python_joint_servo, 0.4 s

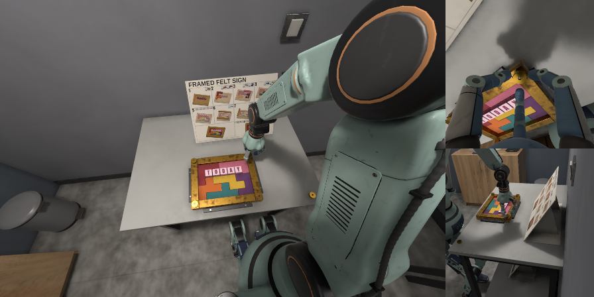R joints -4 15 123 -1 31 163, 371 28 62, 1 0 -100, -93 -37 -1, 35, tips 0 -25 146, 22 13 147, -22 13 147. Torso joints 203. Base. Camera 45 200 656, 52 -7 -85, -14 -99 0
arm.servo_j([-0.070, 0.262, 2.150, -0.025, 0.543, 2.852])
arm.gripper.move(0.035)
arm.move_thumb(0.000, -0.025, 0.146)
arm.move_index(0.022, 0.013, 0.147)
arm.move_middle(-0.022, 0.013, 0.147)
torso.move(0.203)
base.move(0.000, 0.000, 0.000)

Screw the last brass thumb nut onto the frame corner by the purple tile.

arm.servo_j([-0.071, 0.220, 2.139, -0.023, 0.597, 2.851])
arm.gripper.move(0.036)
arm.move_thumb(0.000, -0.026, 0.146)
arm.move_index(0.023, 0.012, 0.147)
arm.move_middle(-0.022, 0.012, 0.147)
